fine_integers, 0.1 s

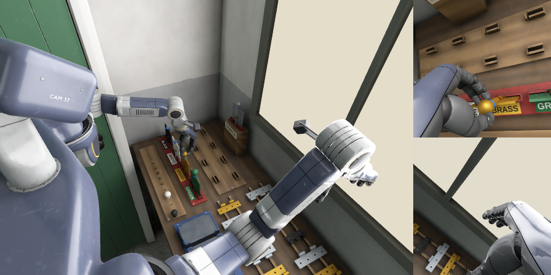R 581 -198 1258, 0 0 -100, 100 0 0, 96, tips 15 -12 123, 21 106 124, 4 106 125, -13 107 122, -28 104 102. L 459 353 988, -40 -11 -91, -88 -24 41, 17, tips 16 -30 124, 23 -62 125, 5 -63 125, -10 -41 57, -22 -41 51. Base. Camera 111 -338 1749, 42 63 -66, 83 -55 0
58144,-19820,125848,22213,22211,-50,9600,1495,-1207,12305,2111,10566,12424,395,10633,12532,-1254,10669,12162,-2815,10436,10223,45874,35349,98763,22076,-16888,-3609,1727,1591,-3025,12400,2307,-6232,12507,494,-6273,12511,-1021,-4146,5685,-2172,-4113,5147,0,0,0

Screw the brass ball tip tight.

58143,-19817,125869,22216,22213,-47,9600,1492,-1200,12307,2112,10562,12425,393,10631,12533,-1256,10666,12164,-2816,10434,10224,45824,35252,98667,17807,-22125,-4649,236,1784,-6129,11094,2082,-4550,11896,585,-4654,11703,-1057,-4176,5669,-2172,-4213,5047,15,2,-1
